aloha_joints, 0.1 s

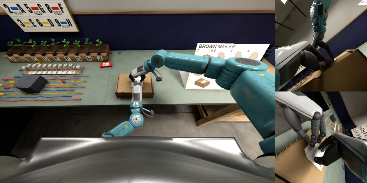R joints 76 23 -92 83 88 -42 -39, 489 0 91, 21 1 -98, 0 100 1, 31, tips 15 24 124, 21 69 125, 4 70 125. L joints 4 3 -55 96 -89 -58 91, 438 -2 99, 84 0 -53, -53 -8 -84, 0, tips 15 -38 124, 21 -50 125, 4 -52 124. Torso joints 473. Base. Head 0 57. Camera 95 0 566, 54 0 -84, 0 -100 0
[0.066, 0.058, -0.968, 1.678, -1.556, -1.019, 1.593, 0.00, 0.015, -0.038, 0.124, 0.021, -0.050, 0.125, 0.004, -0.052, 0.124, 1.318, 0.402, -1.612, 1.449, 1.536, -0.733, -0.678, 0.32, 0.015, 0.024, 0.124, 0.021, 0.069, 0.125, 0.004, 0.070, 0.125, 0.473, 0.000, 0.000, 0.000, 0.000, 0.998]

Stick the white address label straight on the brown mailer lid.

[0.066, 0.058, -0.966, 1.685, -1.552, -1.017, 1.585, 0.03, 0.015, -0.036, 0.124, 0.020, -0.053, 0.125, 0.004, -0.055, 0.124, 1.315, 0.399, -1.616, 1.444, 1.534, -0.735, -0.681, 0.34, 0.015, 0.024, 0.125, 0.021, 0.073, 0.126, 0.004, 0.070, 0.125, 0.473, 0.000, 0.000, 0.000, 0.001, 0.998]
